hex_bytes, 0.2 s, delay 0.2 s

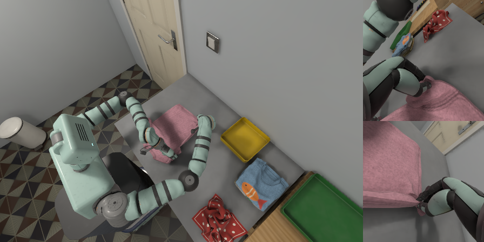R 17 953 482, 3 100 -3, -19 4 98, 0, tips 11 39 102, 19 44 104, 3 47 105. L -155 918 269, 8 100 -6, -89 10 45, 0, tips 13 -36 102, 14 -49 105, 4 -48 104. Base. Camera 983, -10 88 47, 99 11 0

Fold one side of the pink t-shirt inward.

84B8727D184A7D17D4FFF8008008008008008008008008007A290579284A80B8B4FFF800800800800800800800800800800800800
